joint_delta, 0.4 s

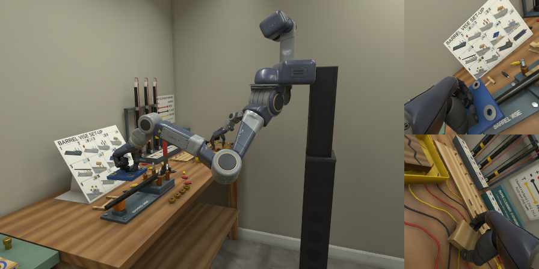R joints 72 71 -94 42 109 -42 -70, 537 -594 37, 9 -23 -97, 93 37 0, 46, tips 15 15 125, 24 76 125, 6 76 125, -10 40 60, -21 40 55. L joints 63 53 -54 83 47 -72 -3, 571 408 162, 6 0 -100, -100 1 -6, 3, tips 17 -33 107, 19 -56 109, 6 -45 63, -10 -43 56, -22 -42 51. Torso joints 652. Base. Camera -58 1200 501, 36 -91 -20, -93 -37 -2

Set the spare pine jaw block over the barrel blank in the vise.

R554592436664460523695485t502529493i499484497m499485496r500500497l500500497 L500504502504501494503497t501488492i505521481m500500501r500501500l501501500 B500500500
